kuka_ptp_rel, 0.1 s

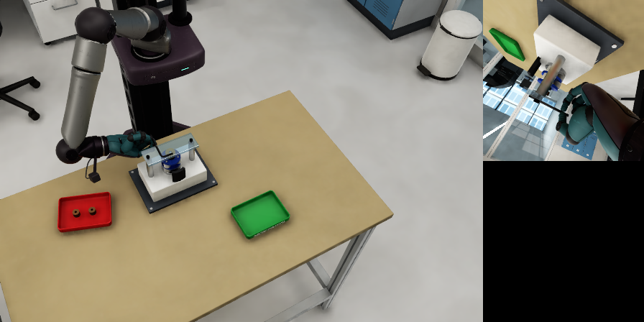R joints 42 56 -4 86 52 107 33, 454 -124 159, 12 89 44, -5 45 -89, 0, tips 18 36 107, 20 53 108, 7 45 63, -10 43 56, -22 42 51. Torso joints 672. Base. Camera 1347 -325 1255, -52 29 -80, 43 90 5

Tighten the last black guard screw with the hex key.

GRIP(8.4)
SET_thumb({thumb_x -1.1, thumb_y -3.8, thumb_z 0.0})
SET_index({index_x -1.9, index_y 6.9, index_z -0.2})
SET_middle({middle_x 0.1, middle_y -1.0, middle_z 4.2})
SET_ring({ring_x 0.2, ring_y -1.3, ring_z 1.5})
SET_little({little_x 0.2, little_y -1.3, little_z 1.2})
